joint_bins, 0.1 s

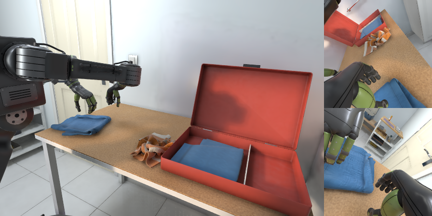R joints 79 30 -90 73 112 -57 -53, 537 -66 138, 0 1 -100, 6 100 0, 52, tips 15 13 124, 21 80 126, 4 80 126, -13 81 121, -27 83 109. L joints 55 31 -70 119 61 -67 4, 361 -18 138, 0 0 -100, -25 97 0, 51, tips 15 -14 124, 21 -80 126, 4 -80 125, -13 -81 122, -28 -83 109. Torso joints 469. Base. Camera -293 -843 501, 84 44 -33, 48 -88 4

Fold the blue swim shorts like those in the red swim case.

125 124 129 125 129 127 123 138 128 128 128 128 128 128 128 128 128 128 128 128 128 128 128 127 125 126 124 125 129 128 137 128 128 128 128 128 128 128 128 128 128 128 128 128 128 128 128 128 128 128
